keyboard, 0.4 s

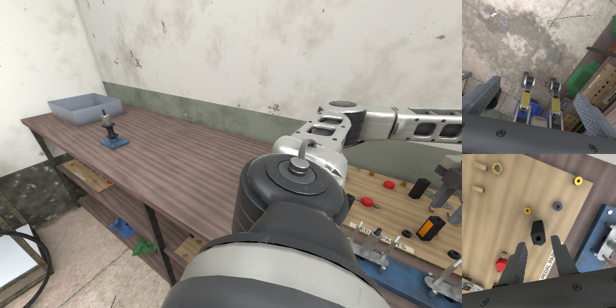R 507 342 303, 0 100 0, -5 0 -100, 36. L -426 97 -83, 0 100 0, 27 0 96, 110. Base. Head -74 32. Camera 455, 0 52 85, 100 0 0

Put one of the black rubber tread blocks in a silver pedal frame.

R> d2 f33 w1
